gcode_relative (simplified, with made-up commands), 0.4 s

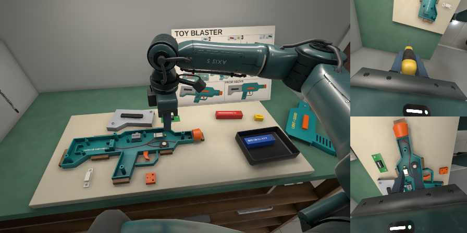R 446 -117 107, -1 0 -100, -98 19 1, 23. L 586 277 300, 1 0 -100, -98 21 -1, 29. Base. Head -19 43. Camera 108 -27 459, 69 -24 -68, -33 -95 0

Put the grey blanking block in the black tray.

T1 G91 G1 X29.2 Y76.4 Z-17.6 A0.0 B0.3 C-0.9 S22.9
T2 G91 G1 X0.0 Y0.0 Z0.0 A0.0 B0.0 C0.0 S0.4
